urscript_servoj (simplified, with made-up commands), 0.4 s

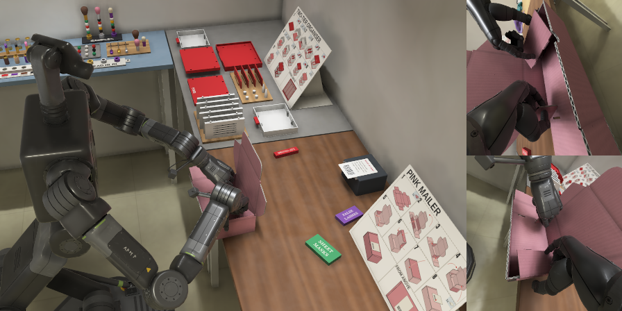R joints 43 35 -46 105 61 -72 -13, 451 -92 863, -1 -2 -100, 47 88 -2, 42, tips 15 9 124, 14 89 125, 7 43 74, -10 40 66, -22 39 60. L joints 36 31 -55 111 21 -62 -12, 485 81 831, 48 25 -84, -44 90 1, 0, tips 16 -37 107, 19 -50 108, 6 -45 62, -10 -43 56, -22 -42 51. Torso joints 303. Base. Camera 180 -1197 2088, 19 74 -65, 97 -24 1
right: servoj([0.7478, 0.6047, -0.8073, 1.8303, 1.0720, -1.2609, -0.2223])
right: rq_move(143)
right: set_thumb([0.015, 0.009, 0.124])
right: set_index([0.014, 0.089, 0.125])
right: set_middle([0.007, 0.043, 0.074])
right: set_ring([-0.010, 0.040, 0.066])
right: set_little([-0.022, 0.039, 0.060])
left: servoj([0.6262, 0.5498, -0.9558, 1.9356, 0.3611, -1.0905, -0.2134])
left: rq_move(255)
left: set_thumb([0.016, -0.037, 0.107])
left: set_index([0.019, -0.050, 0.108])
left: set_middle([0.006, -0.045, 0.062])
left: set_ring([-0.010, -0.043, 0.056])
left: set_little([-0.022, -0.042, 0.051])
set_torso([0.303])
set_base([0.000, 0.000, 0.0000])

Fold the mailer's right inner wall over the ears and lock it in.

right: servoj([0.7955, 0.5777, -0.8412, 1.7496, 1.1558, -1.3053, -0.3806])
right: rq_move(210)
right: set_thumb([0.017, 0.039, 0.119])
right: set_index([0.018, 0.055, 0.120])
right: set_middle([0.007, 0.043, 0.071])
right: set_ring([-0.010, 0.040, 0.063])
right: set_little([-0.021, 0.039, 0.056])
left: servoj([0.6264, 0.5481, -0.9575, 1.9331, 0.3588, -1.0900, -0.2147])
left: set_thumb([0.020, -0.056, 0.094])
left: set_index([0.023, -0.034, 0.095])
left: set_middle([0.006, -0.045, 0.063])
left: set_little([-0.021, -0.042, 0.051])
set_base([0.000, 0.000, 0.0002])
